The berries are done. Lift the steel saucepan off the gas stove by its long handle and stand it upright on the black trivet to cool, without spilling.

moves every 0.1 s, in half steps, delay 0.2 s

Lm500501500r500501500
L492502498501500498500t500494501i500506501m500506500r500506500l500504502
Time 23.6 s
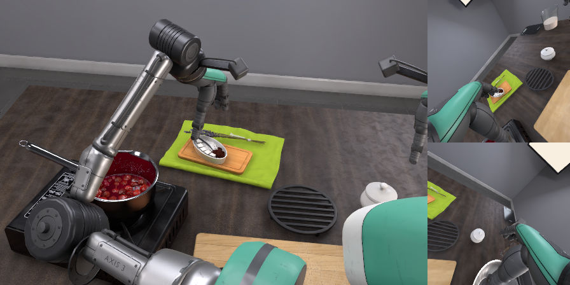C536 R602620422501600500541500591096t515488623i521606624m504606625r487607622l472604602e650600342 L504620432500600500458500409096t515512623i521394624m504394625r487393622l472396602e453630366

L481506497504500497500t500489501i500511501m500512500r500512500l500509504
L460512495507502495500t500488501i500512501m500512500r500512500
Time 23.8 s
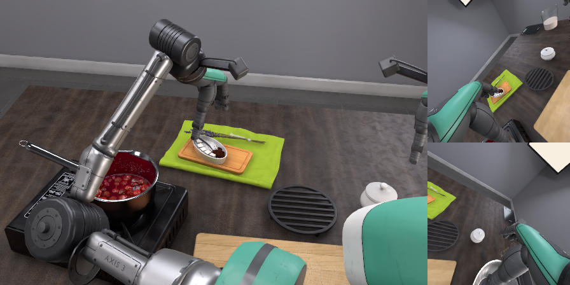C536 R602620422501600500541500591096t515488623i521606624m504606625r487607622l472604602e650600342 L504620432500600500458500409096t515512623i521395624m504394625r487394622l472396602e453630366

L437516492511502492500t500487500i500512500m500512500r500512500
L415524490514502491500t500488500i500511500m500512500r500512500l501506503e519590481
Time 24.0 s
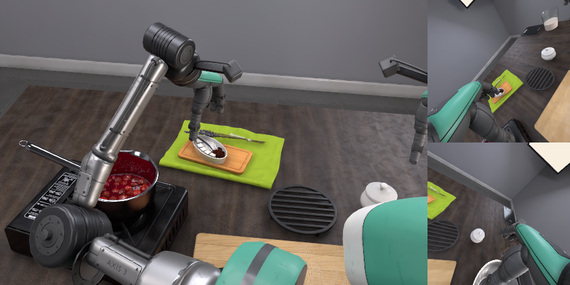C536 R602620422501600500541500591096t515488623i521606624m504606625r487607622l472604602e650600342 L502620432501600502458502409086t515504624i521403626m504403625r488402622l472402605e454634366

L400530489516502490500t500498500i500500499m500501500r500506500l501507503e508578459
R501498498 L392534487517502489500t500488500i500505500m500504500r500506500l501510502e498564443
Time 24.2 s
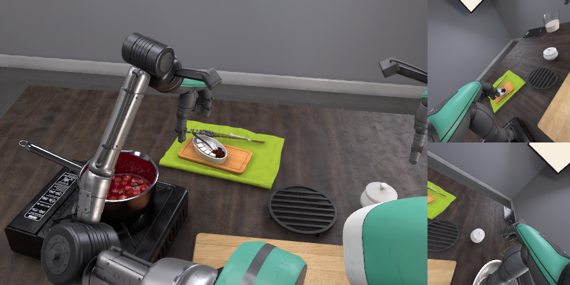C536 R602620422501600500541500591096t515488623i521606624m504606625r487607622l472604602e650600342 L494622431505600506457508410071t515496624i521411626m504410625r488409622l472404606e456643366

L391534484519502490500t500497500i500503500m500503500r500502500l500506501e501556446
L391532484519502490500t500496500i500506500m500505500r500503500l500503500e508548459
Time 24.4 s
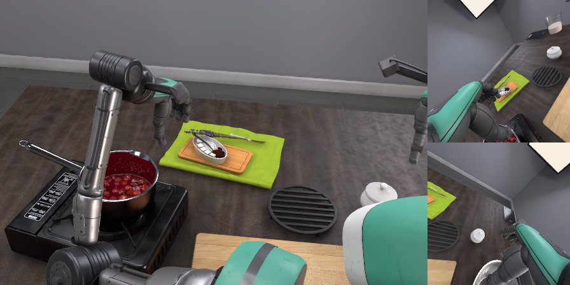C536 R602620422501600500541500591096t515488623i521606624m504606625r487607622l472604602e650599342 L484626430509599513457516411067t515493624i521412625m504412625r488414622l473410609e458652362

L392532487517502489500t500494500i500505500r500501500e505536460
L391532489518504487500t501480497i500510499m500505499l500501500e504526466
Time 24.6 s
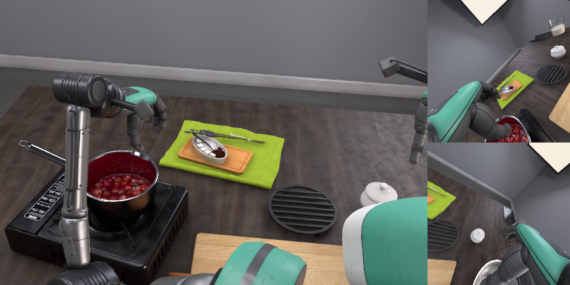C536 R602620422501600500541500591096t515488623i521606624m504606625r487607622l472604602e650600342 L473629429514597520457524413057t515488625i521416625m504415625r488416622l473414609e458658356

L392534487520504488500t500501500i500499500m500501500
L395534486519502490500i500497500
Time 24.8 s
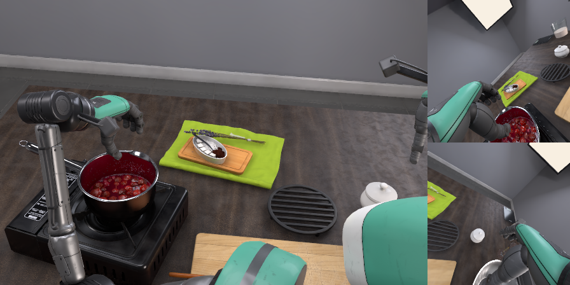C536 R602620422501600500541500591096t515488623i521606624m504606625r487607622l472604602e650600342 L464632428518595524457530415055t515487625i521418625m504416625r488417622l473415609e459662352

L395534489517502489500
L399540495518502487500
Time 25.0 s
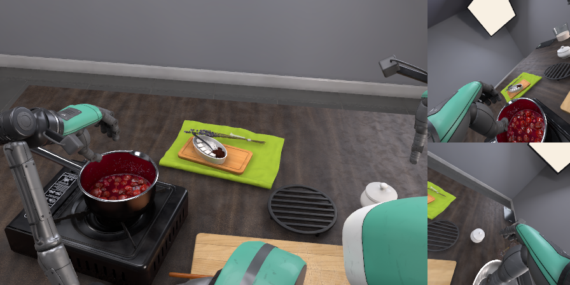C536 R602620422501600500541500591096t515488623i521606624m504606625r487607622l472604602e650599342 L450636426524591533458540419045t515480624i521421625m504419625r488417622l473415609e460664350

L405552505521504486500t500502500
L425560520521504486500
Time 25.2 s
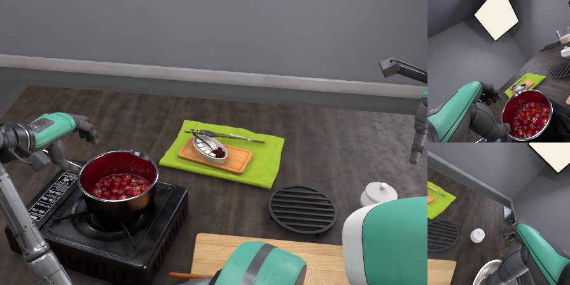C536 R602620422501600500541500591096t515488623i521606624m504606625r487607622l472604602e650600342 L439640425529588539459548422055t515487625i521418625m504418625r488417622l473415609e460665350

L453562534520502488500
R500500500 L477552535515502492500
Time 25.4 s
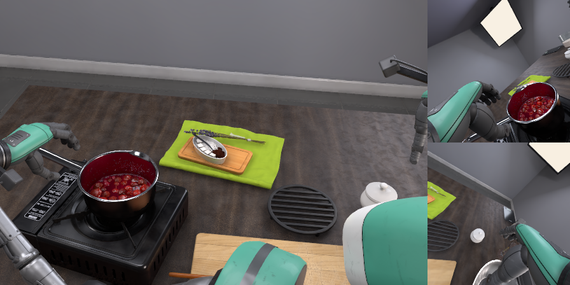C536 R602620422501600500541500591096t515488623i521606624m504606625r487607622l472604602e650600342 L430645426535582545461556427055t515488625i521418625m504418625r488417622l473415609e460664350

L494536529509502496500
L501518516504500497500
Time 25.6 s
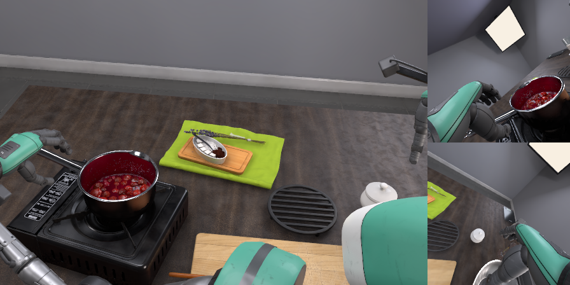C536 R602620422501600500541500591096t515488623i521606624m504606625r487607622l472604602e650600342 L426652431539577550463563432056t515488625i521418625m504418625r488417622l473415609e460664352

hold
hold
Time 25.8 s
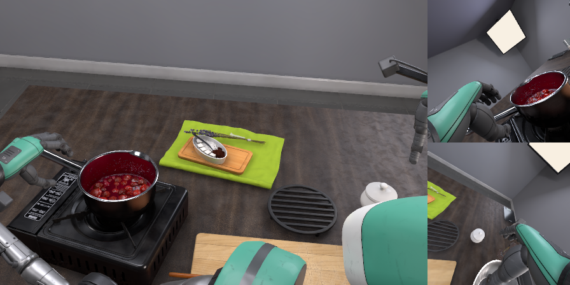C536 R602620422501600500541500591096t515488623i521606624m504606625r487607622l472604602e650600342 L426655433540575552463566434056t515488625i521418625m504418625r488417622l473415609e460664353

hold
hold
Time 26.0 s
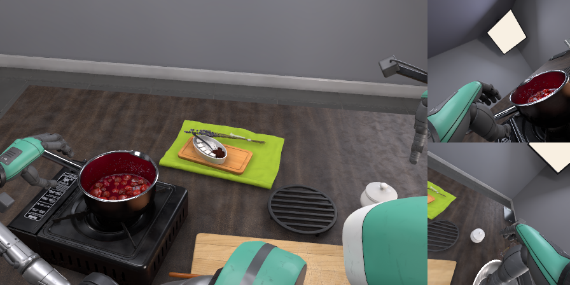C536 R602620422501600500541500591096t515488623i521606624m504606625r487607622l472604602e650600342 L426655434541575552464566434056t515488625i521418625m504418625r488417622l473415609e461664353

L503502506
L506504514
L511510526502500501500
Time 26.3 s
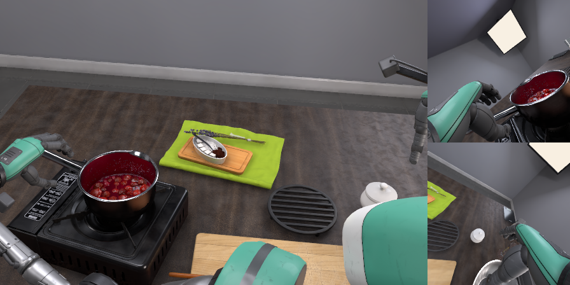C536 R602620422501600500541500591096t515488623i521606624m504606625r487607622l472604602e650599342 L426655434540575552464566434056t515488625i521418625m504418625r488417622l473415609e461664353

L516516535
L516528542
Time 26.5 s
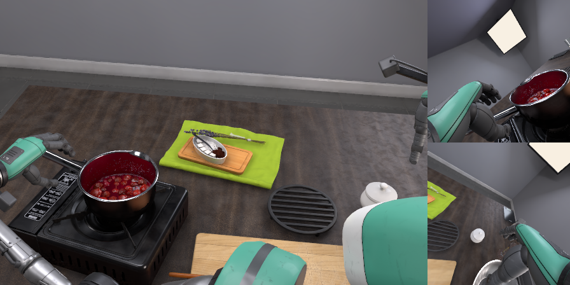C536 R602620422501600500541500591096t515488623i521606624m504606625r487607622l472604602e650600342 L426656435540575552464566434056t515488625i521418625m504418625r488417622l473415609e461664354

L513538545t500497500i500503500m500503500r500503500l500503500
L508538538t500495500i500505500m500505500r500505500l500505500
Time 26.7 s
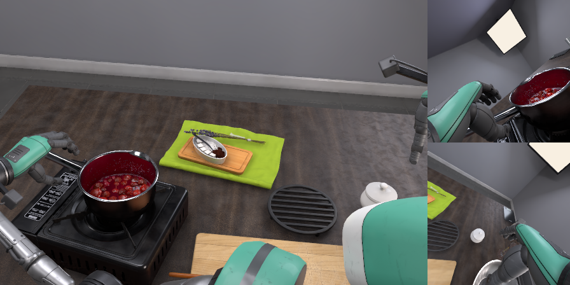C536 R602620422501600500541500591096t515488623i521606624m504606625r487607622l472604602e650599342 L428657439540575553464566434056t515488625i521418625m504418625r488417622l473415609e462664355

L505532530500500500500i500505500m500505500r500505500l500505500
L503522520i500502500m500501500r500504500
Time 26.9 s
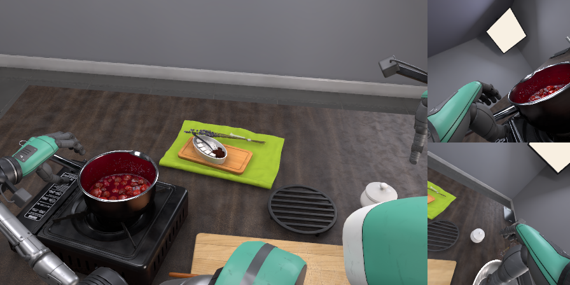C536 R602620422501600500541500591096t515488623i521606624m504606625r487607622l472604602e650600342 L429661444540575553464566434055t515488625i521419625m504418625r488417622l473416609e462664357

L503514513t501486498i500507499m500504499
Lt500498500i500501500m500501500
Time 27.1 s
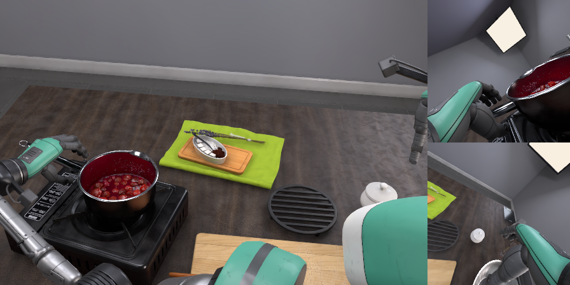C536 R602620422501600500541500591096t515488623i521606624m504606625r487607622l472604602e650600342 L429665447540575553464566434048t515485625i521422625m504422625r488421622l473420609e463663359

Lt500490498i500506499m500505499
Lt499506501i500497501m500499501
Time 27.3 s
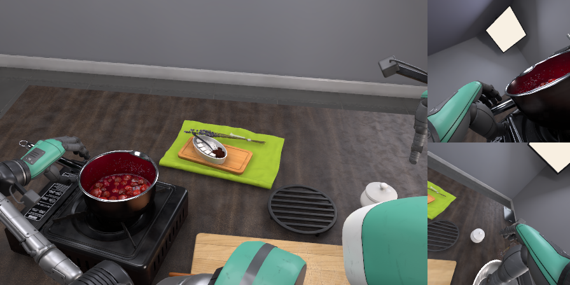C536 R602620422501600500541500591096t515488623i521606624m504606625r487607622l472604602e650599342 L430667449540575553464566434043t515481624i521424625m504423625r488423622l473421609e463663359

Lt500498500i500503500m500504500r500505500l500505500
Lt500499501i500503501m500504501
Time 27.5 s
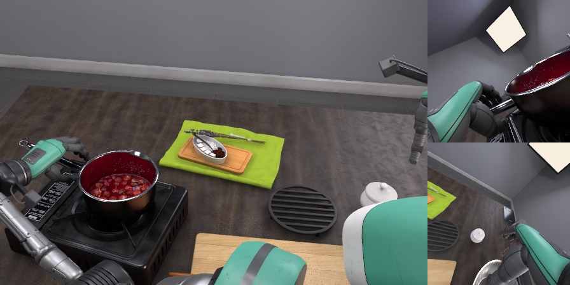C536 R602620422501600500541500591096t515488623i521606624m504606625r487607622l472604602e650599342 L430667449540575553464566434035t515476624i521427625m504425625r488423622l473421609e463663359

Lm500505500r500505500l500505500
Lt500496500i500505500m500505500r500505500l500505500
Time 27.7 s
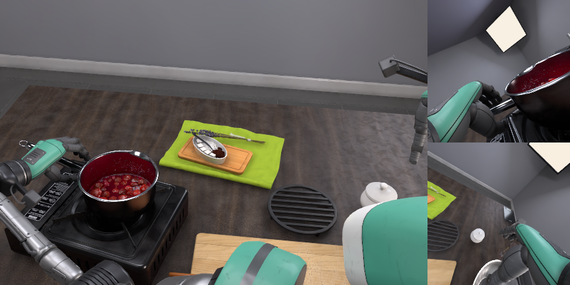C536 R602620422501600500541500591096t515488623i521606624m504606625r487607622l472604602e650599342 L430667449540575553464566434036t515478624i521427625m504426625r488426622l473424609e463663359

Lt500496500i500506500m500506500r500505500l500505500
Lt500496500i500506500m500505500r500505500l500505500
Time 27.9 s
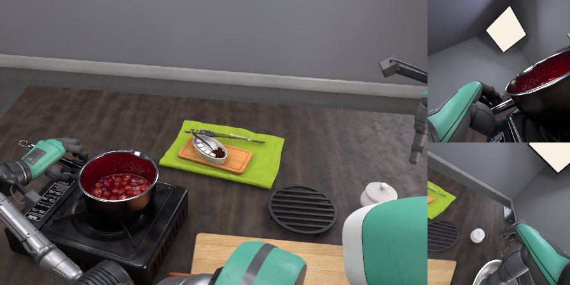C536 R602620422501600500541500591096t515488623i521606624m504606625r487607622l472604602e650600342 L430667449540575553464566434031t515475624i521430626m504429626r488429622l473426609e463663359

Lt500496500i500505500m500505500r500505500l500505500
Lt500496500i500506500m500506500r500505500l500505500
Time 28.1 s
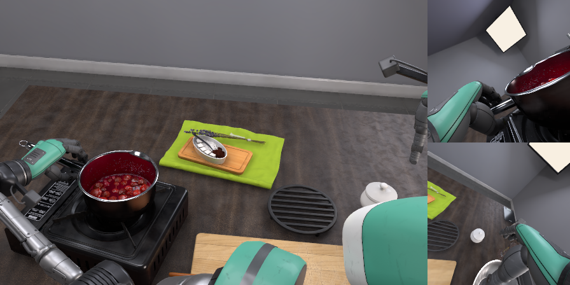C536 R602620422501600500541500591096t515488623i521606624m504606625r487607622l472604602e650600342 L430667449540575553464566434025t515473624i521434626m504433626r488432622l473430609e463663359

Lt500496500i500506500m500505500r500505500l500505500
Lt500496500i500506500m500506500r500505500l500505500
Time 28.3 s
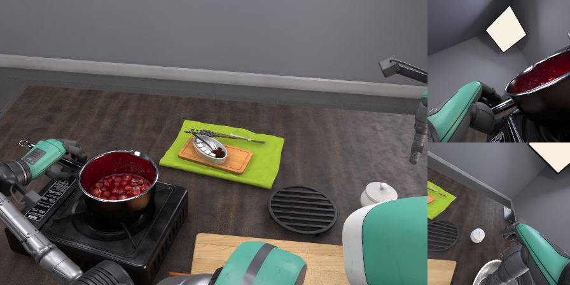C536 R602620422501600500541500591096t515488623i521606624m504606625r487607622l472604602e650600342 L430667449540575553464566434019t515471624i521437626m504436626r488435622l472433609e463663359

Lt499496500i500506500m500506500r500505500l500505500
Lt499496500i500506500m500506500r500505500l500505500
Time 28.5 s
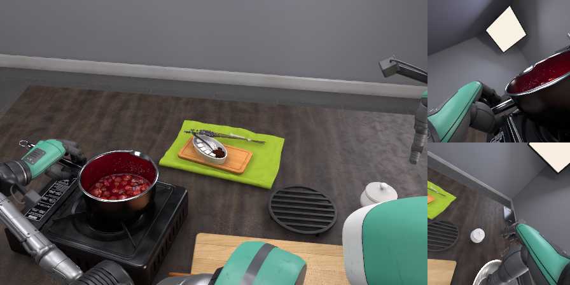C536 R602620422501600500541500591096t515488623i521606624m504606625r487607622l472604602e650600342 L430667449540575553464566434013t516468624i521441626m504440626r488438622l472436609e463663359

Lt500495500i500506500m500506500r500505500l500505500
Lt500495500i500502500m500505500r500505500l500505500
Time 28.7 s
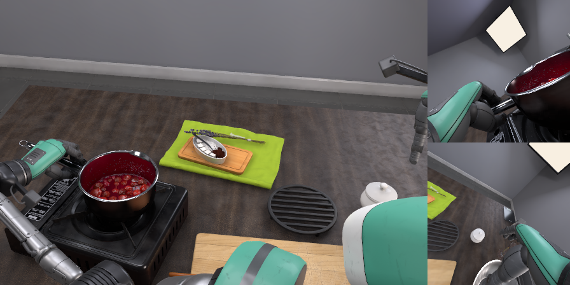C536 R602620422501600500541500591096t515488623i521606624m504606625r487607622l472604602e650600342 L430667449540575553464566434007t515466624i521444626m504444626r488441622l472439609e463663359

Lt501493498i500507497m500502499r500508500l500508500
L501500498499500497500t502479492i499517493m500504497r500507500l500507500
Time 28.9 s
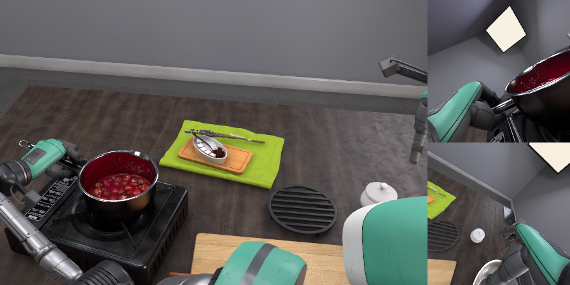C536 R602620422501600500541500591096t515488623i521606624m504606625r487607622l472604602e650599342 L430667449540575553464566434005t515465625i521444627m504447626r488444622l472442609e463663359

L499502497497500492500t505465483i498524489m500506495
L499502497497500489500t505463481i497524488m500507496
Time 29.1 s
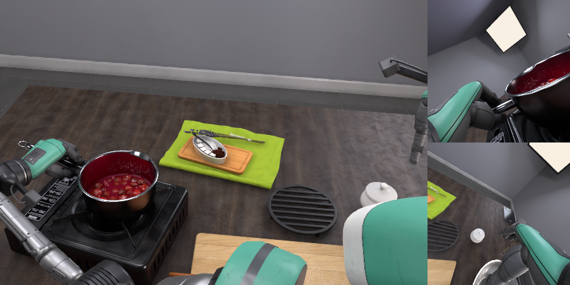C536 R602620422501600500541500591096t515488623i521606624m504606625r487607622l472604602e650599342 L430667449540575553464566434005t515466625i522444627m504449625r488449622l472447609e463663359

L498500495496500487500t505467483i497523488l501503499
L498498495494500486500t504471485i498519490l502504498
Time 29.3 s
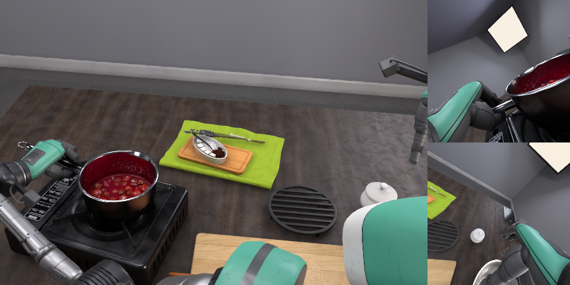C536 R602620422501600500541500591096t515488623i521606624m504606625r487607622l472604602e650600342 L430667448543574552466567433000t515460623i521447626m504453622r488452622l472449610e463662359

L498494495494500486500m501502499
L498492495496500487500
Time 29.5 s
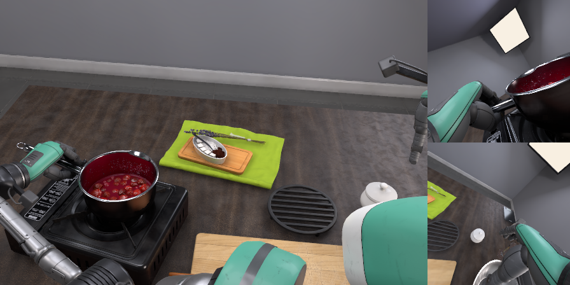C536 R602620422501600500541500591096t515488623i521606624m504606625r487607622l472604602e650600342 L430667448547572551470567432000t515459622i521449625m504454622r488452622l472449609e463662360

L498486495496498487500l499501500
L500478496497498489500
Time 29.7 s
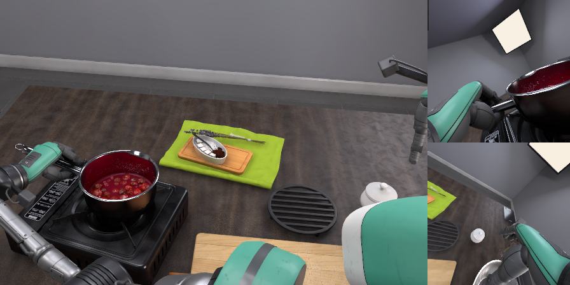C536 R602620422501600500541500591096t515488623i521606624m504606625r487607622l472604602e650600342 L430667447550571549473567431000t515459622i522449625m504454622r488452622l474451608e462661360

L500472496497500492500
L500468496
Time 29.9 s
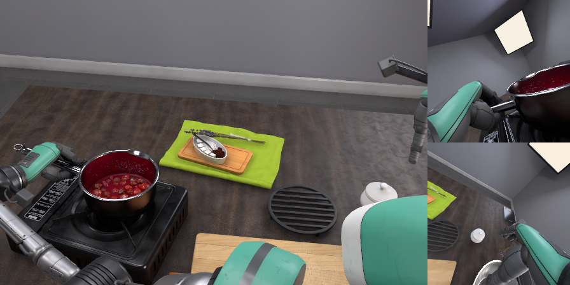C536 R602620422501600499541500591096t515488623i521606624m504606625r487607622l472604602e650600342 L430666447553570549475568431000t515459622i522450624m505454622r488452622l473450609e462661360

L501470498
L499468497498500495500
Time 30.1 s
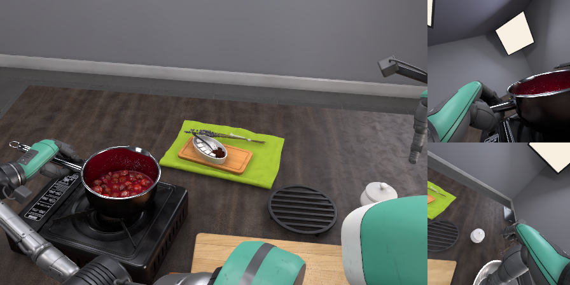C536 R602620422501600500541500591096t515488623i521606624m504606625r487607622l472604602e650599342 L430664447554569549476568430000t515459622i522450624m505453622r488452622l473450609e462661360

L499470497
L499476497t505471486i497517492l499502500
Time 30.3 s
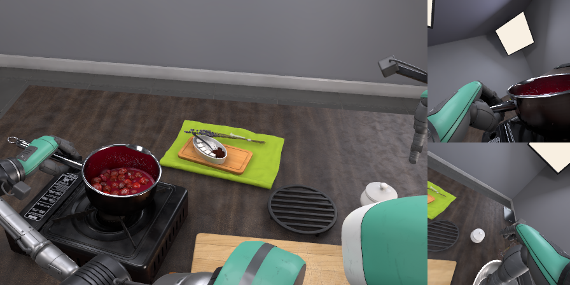C536 R602620422501600500541500591096t515488623i521606624m504606625r487607622l472604602e650599342 L430662447553569548476567430000t515459622i522450624m505453622r488452622l473451609e462660360

L502484496497500494500
L500490496
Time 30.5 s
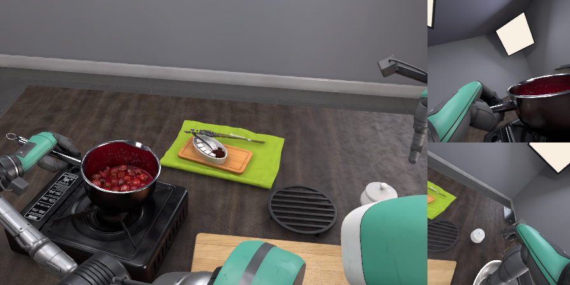C536 R602620422501600499541500591096t515488623i521606624m504606625r487607622l472604602e650599342 L430659447554569548476568430000t515459622i522450624m505453622r488452622l473451609e461659361

hold
L499494497499498493500
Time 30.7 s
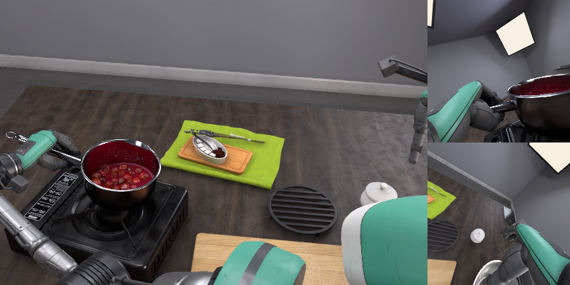C536 R602620422501600500541500591096t515488623i521606624m504606625r487607622l472604602e650599342 L430659447554569548476567430000t515459622i522450625m505454622r488452622l473451609e461659361

hold
hold
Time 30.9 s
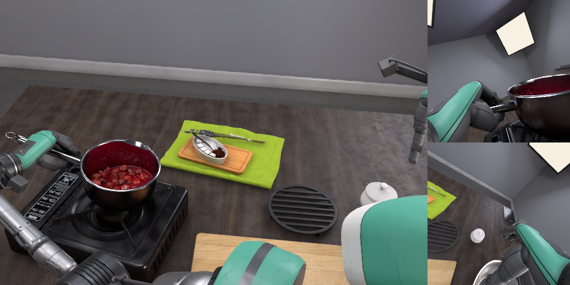C536 R602620422501600499541500591096t515488623i521606624m504606625r487607622l472604602e650599342 L429659447554569548476567430000t515460622i522450625m505454622r488452622l473451609e461659361

L508492497497500492500
L516490499
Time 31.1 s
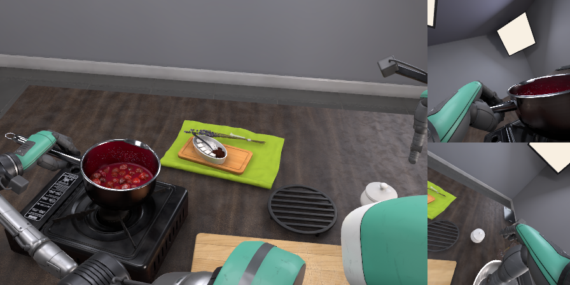C536 R602620422501600499541500591096t515488623i521606624m504606625r487607622l472604602e650599342 L429659447554569549477568430000t515460622i522450625m505454622r488452622l473452609e461659361

L528490503497500489500
L540490505497500487500
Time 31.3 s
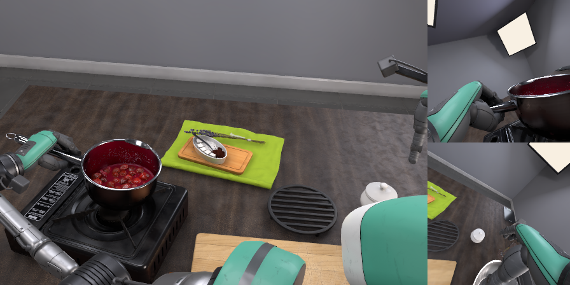C536 R602620422501600500541500591096t515488623i521606624m504606625r487607622l472604602e650599342 L430659447555568548478567430000t515460622i522451624m505454622r488452622l473452609e462660361

L555492506497498485500
L568492508497498485500
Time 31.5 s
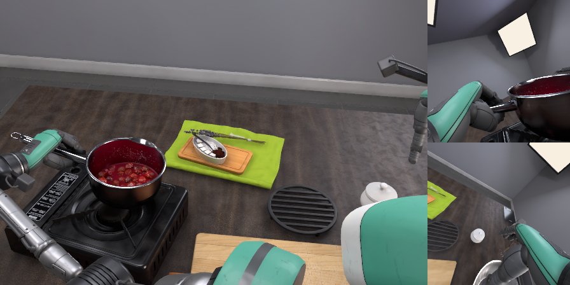C536 R602620422501600499541500591096t515488623i521606624m504606625r487607622l472604602e650599342 L434658448556568548479567429000t515460622i522451624m505454622r488452622l473452609e463662361

L579492512497498485500t507470485i497516492
L588494512498498486500e547550488
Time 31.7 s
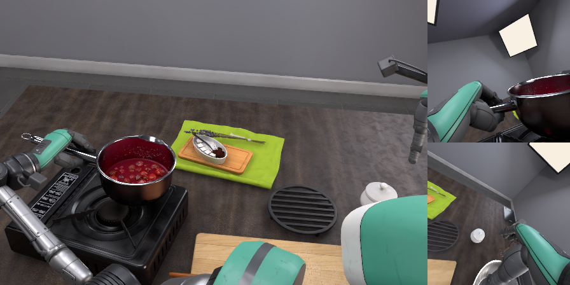C536 R602620422501600499541500591096t515488623i521606624m504606625r487607622l472604602e650599342 L440658449558566548482568429000t515460622i522451624m505454622r488452622l473452609e466666360

L593496512
L596500511t507471486
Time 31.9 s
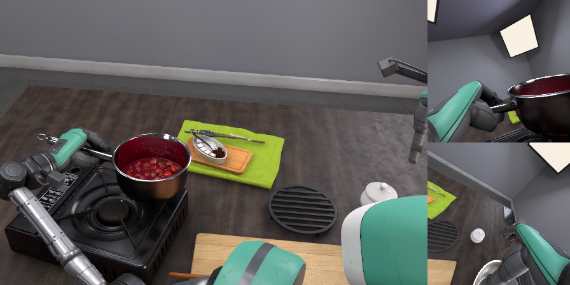C536 R602620422501600499541500591096t515488623i521606624m504606625r487607622l472604602e650599342 L449658451559565548484568428000t515460622i522451624m505454622r488452622l473452609e471671360

L596500511499498493500
L596500511l500501499
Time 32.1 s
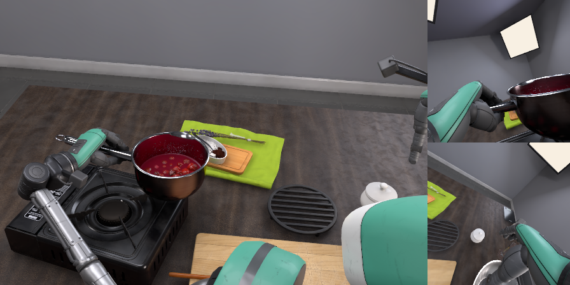C536 R602620422501600499541500591096t515488623i521606624m504606625r487607622l472604602e650600342 L459659453560564548485568428000t515460622i521451624m505454622r488452622l472452609e476677358

L596500511499498493500
L596500511499498493500
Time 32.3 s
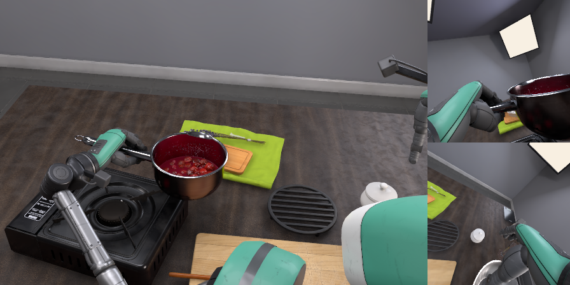C536 R602620422501600499541500591096t515488623i521606624m504606625r487607622l472604602e650600342 L469659454560564549486568428000t515460622i521451624m505454622r488452622l472452609e482681357

L595500513l499501500
L595500513498498495500
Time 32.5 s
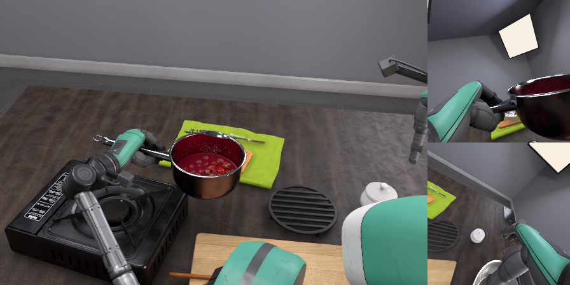C536 R602620422501600499541500591096t515488623i521606624m504606625r487607622l472604602e650600342 L479660456559564549487568428000t515460622i521451624m505454622r488452622l473452608e487684355

L596500511
L594500510499498493500l499501500
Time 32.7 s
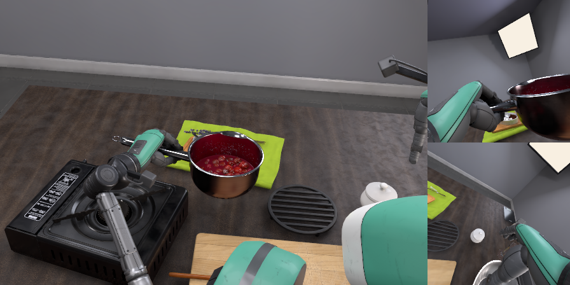C536 R602620422501600499541500591096t515488623i521606624m504606625r487607622l472604602e650600342 L487661457559564549487568428000t515460622i521451624m505454622r488452622l473452608e492687354

L594500510
L596500511499498493500e535512489
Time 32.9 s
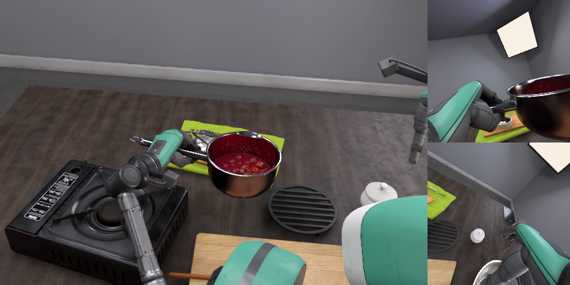C536 R602620422501600499541500591096t515488623i521606624m504606625r487607622l472604602e650600342 L500662460559564550488568427000t515460622i521451624m505454622r488452622l472452609e496689353

L596500511e523510487
L594504510500498496500e509506487
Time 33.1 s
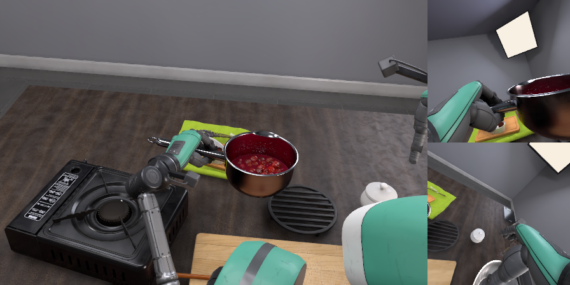C536 R602620422501600499541500591096t515488623i521606624m504606625r487607622l472604602e650600342 L510663461559564550489568427000t515460622i521451624m505454622r488452622l472452609e501690352

L589516510e504506484
L583530509499498493500e496504482
